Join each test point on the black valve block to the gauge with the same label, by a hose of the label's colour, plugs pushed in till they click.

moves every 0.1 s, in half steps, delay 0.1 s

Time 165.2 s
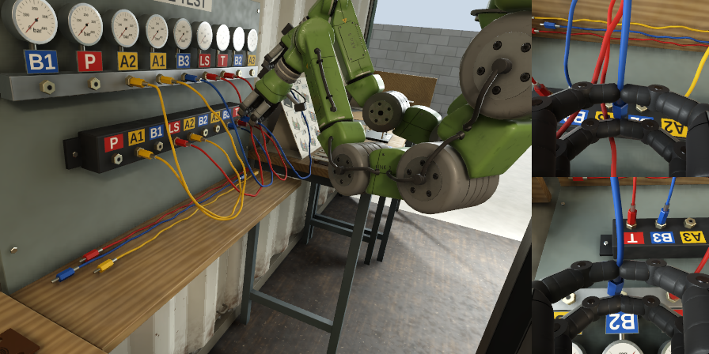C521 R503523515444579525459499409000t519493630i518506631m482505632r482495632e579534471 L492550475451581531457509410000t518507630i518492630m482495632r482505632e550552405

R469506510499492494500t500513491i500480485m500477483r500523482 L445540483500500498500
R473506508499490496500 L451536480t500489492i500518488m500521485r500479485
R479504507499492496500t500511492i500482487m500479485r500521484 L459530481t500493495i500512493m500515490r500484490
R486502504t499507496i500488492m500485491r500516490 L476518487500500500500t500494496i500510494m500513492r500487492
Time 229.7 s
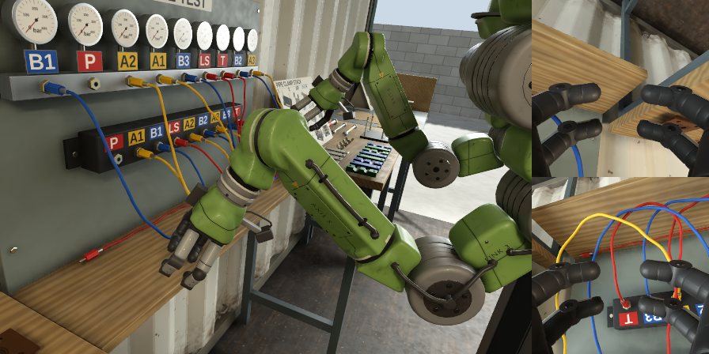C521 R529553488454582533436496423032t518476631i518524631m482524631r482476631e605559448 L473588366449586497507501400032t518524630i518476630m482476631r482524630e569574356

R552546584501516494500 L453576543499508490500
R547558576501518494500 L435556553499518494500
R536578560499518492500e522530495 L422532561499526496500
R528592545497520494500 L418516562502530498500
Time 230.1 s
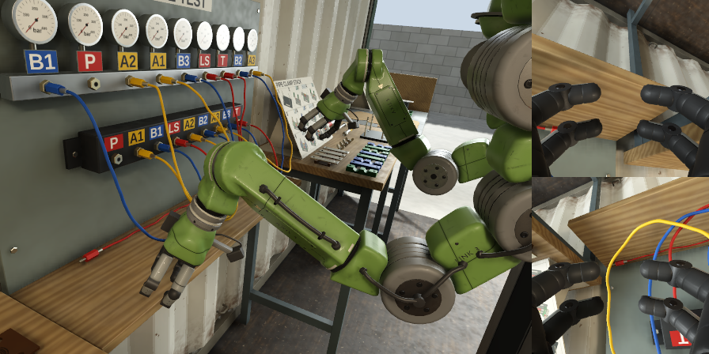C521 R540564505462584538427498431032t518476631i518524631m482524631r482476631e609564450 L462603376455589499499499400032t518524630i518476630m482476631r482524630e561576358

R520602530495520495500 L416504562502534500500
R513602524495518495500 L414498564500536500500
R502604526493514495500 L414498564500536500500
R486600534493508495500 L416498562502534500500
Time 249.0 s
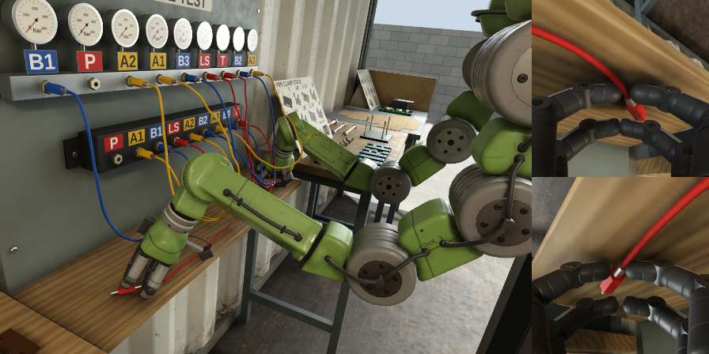C521 R514611526486587547404499472010t518486630i518511630m482509631r482491631e588576461 L450611386451587495511500401006t518516630i518493631m482494632r482506632e551574364

Ri500495500m500495500r500505500 Li500505500m500506498
Rt500498500i500494500m500495500r500506500 Li500505500
Rm500494499r500506499 Lt500493497i500507495m500511492r500489492
Ri500495499r500506498 Lt500487494i500514490m500518486r500482486
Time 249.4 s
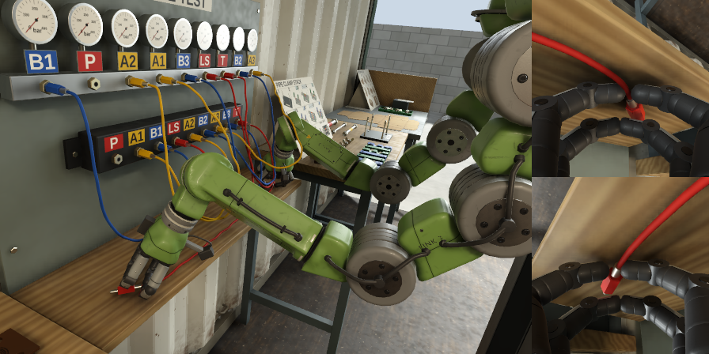C521 R514611526486587547404499472008t518484630i518507631m482506633r482494633e588576461 L450611386452587495511501401004t518516630i518496631m482494633r482506633e551574364

Ri500494500m500494498 Lt500484491i500519485m500523481r500477481
Lt500486492
Ri500497500 Li500518487m500523483r500478483
Rt500508497i500493495m500489492r500511492 Lr500478484
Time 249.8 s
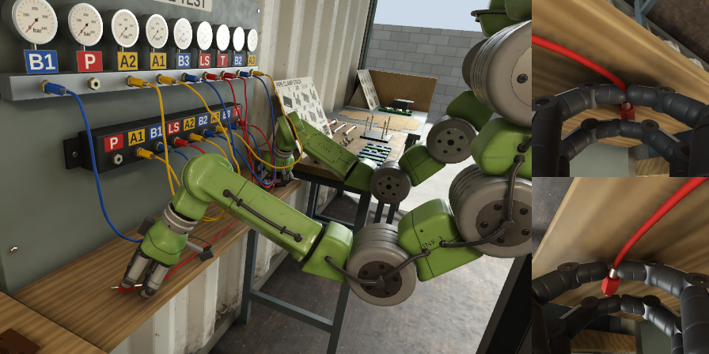C521 R514611526486587547404499472005t518483630i518504631m482506633r482494633e588576461 L450612386452587495511500401000t518511629i518497629m482495631r482505631e551574364

Rt500513495i500486490m500482487r500518487
Rt500516491i500481485m500477481r500523481
Rt500514492i500483488m500477482r500523482 Lr500477484
R504498499i500485490m500477483r500523483 L502496500
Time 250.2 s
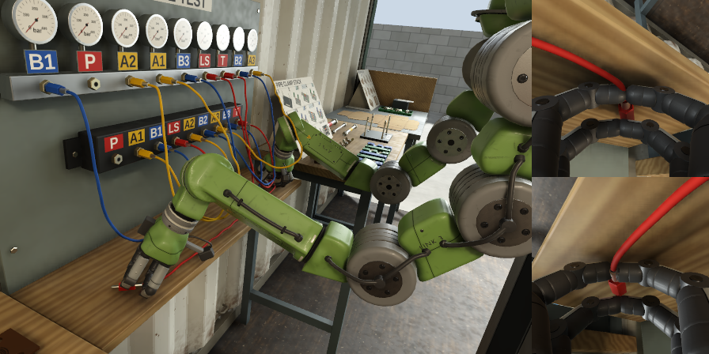C521 R514611526486587546404499472000t518489629i518499627m482505631r482495631e588577460 L450612386451587495511500401000t518511629i518497629m482495631r482505631e551574364

R506490497t500512493r500523484 L506488499
R505480493 L508478499
R505470493m500476483 L510470499
R505474493t500511493i500487491m500478485r500522485 L508474501t501490494i500516489m500521485r500479486
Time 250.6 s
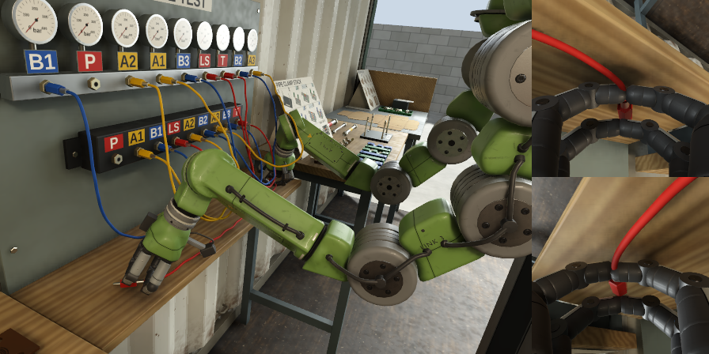C521 R515609525486587547404499472000t518489630i518500627m482505631r482495631e589577460 L451609386451587495511500401000t518511629i518497629m482495632r482505631e551574364

R503486495t500508495i500490494m500481488r500518489 Lt501494497i500511494m500516491r500485491
Lt500495498i500508496m500513493r500487493
Lm500514492
Rt500509495 L502498498i500509495
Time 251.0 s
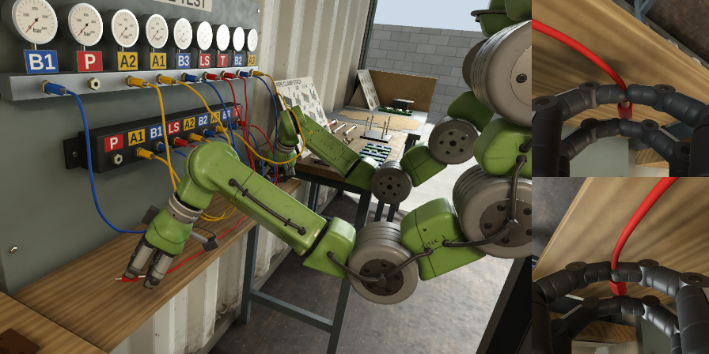C521 R515606524486587547404499472000t518489630i518500628m482505632r482495632e588576460 L451607386451587495511500401000t519511630i518497630m482495633r482505632e551574364

hold
R504498499
Ri500489493r500519488
Lt500494497r500486492
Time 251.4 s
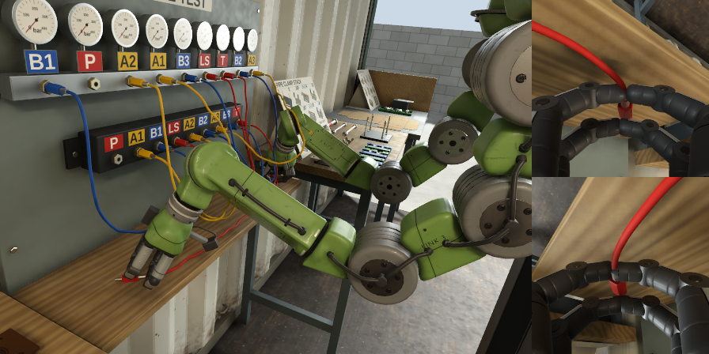C521 R515606524486587547404499472000t518489630i518500628m482505632r482495632e589576460 L451606386451587495511500401000t518511630i518497630m482495633r482505632e551574364

hold
hold
hold
hold
R524496485500496500500 L525496493500504500500
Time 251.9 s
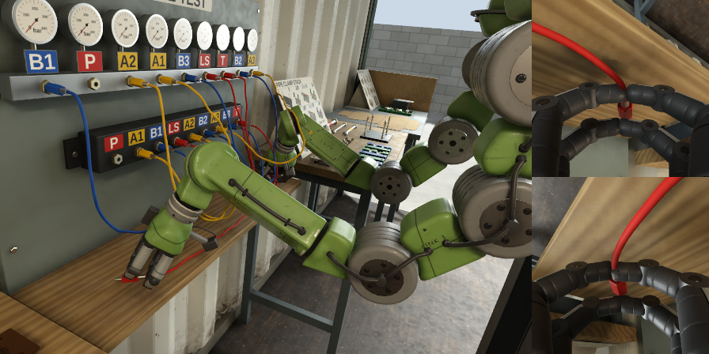C521 R515606524486587547404499472000t518489630i518500628m482505632r482495632e589576460 L451606386451587495511500401000t518511630i518497630m482495633r482505632e551574364

R548494469502492500500 L550494483500506502500
R571492458504488501500t500510494i500488492m500480487r500520487 L573492474501508504500
R582490450504484501500t500511493i500486491m500478485r500522486e543516476 L587490470499510504500t500493496i500511493m500517490r500484490e584506468
R587490446502482502500t500512492i500484489m500476483r500523484 L591488469499512504500t500492495i500513491m500519488r500482488
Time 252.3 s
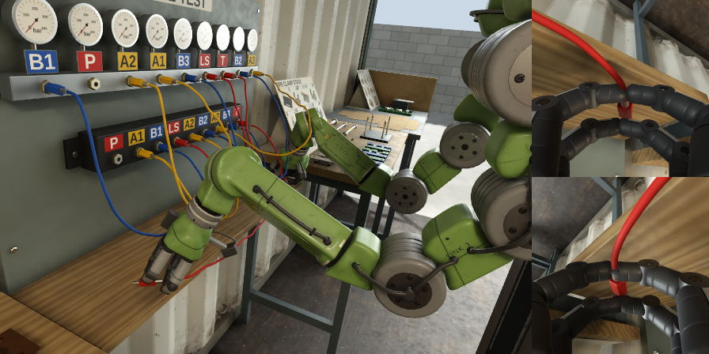C521 R526605518482586547406500466000t519489630i518500628m482505632r482495632e598580455 L463605382450586497506501400000t518511630i518497630m482495633r482505632e561576360

R585484446504482501500t500513491i500483488m500475482r500524482 L587484472499512504500t500490494i500515489m500520486r500480486
R578466449504480501500 L579466473501512504500t500489493i500517488m500522484r500479485
R565444455504478499500 L569446476500512502500t500488492i500518486m500524482r500477483
R544420468502478500500 L548420483498510502500t500487491i500519485m500524481r500476482e523490493
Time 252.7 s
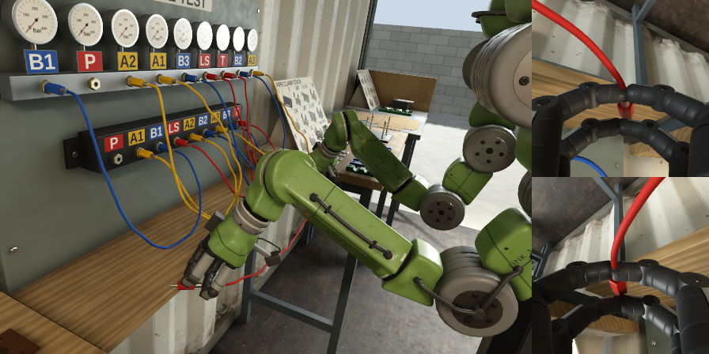C521 R543600507475585546412499453000t519489630i518500629m482505632r482496632e616584445 L480600377447585502497500400000t518510630i518497630m482495633r482505632e580575353

R519404479502478502500 L525402493498508502500
R501394490502480502500 L506396501500508502500
R489392495504482501500 L495398509500506502500t500487492
R480390499506484503500 L487398512501504504500
